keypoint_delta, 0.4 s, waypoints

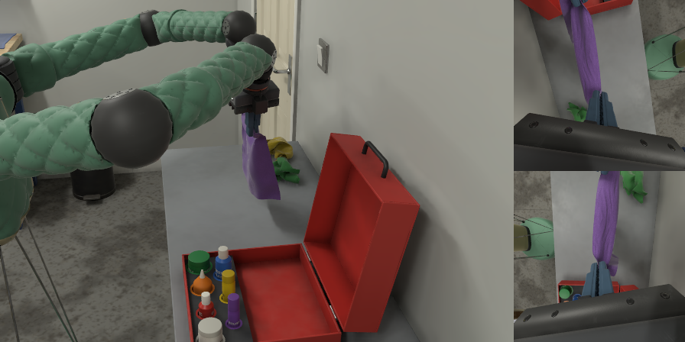R -7 541 1310, -4 97 24, 91 -6 41, 2. L -35 541 1468, 4 97 -24, -96 10 25, 2. Base. Camera 831, 0 45 90, 100 -1 0

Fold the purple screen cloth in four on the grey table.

R535510503497500498505500502 L535510504496501502505500499 B500500500
